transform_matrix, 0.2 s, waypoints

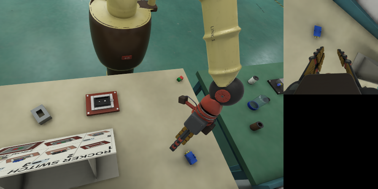R 759 82 98, 21 -25 -94, 42 -85 32, 50. Camera 841 -161 665, -47 24 -85, 26 96 12
matrix: 0.884 0.417 0.213 0.759 0.462 -0.851 -0.249 0.082 0.077 0.318 -0.945 0.098; gripper: 0.050

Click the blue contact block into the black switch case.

matrix: 0.939 0.333 0.086 0.793 0.342 -0.930 -0.134 0.117 0.035 0.155 -0.987 0.094
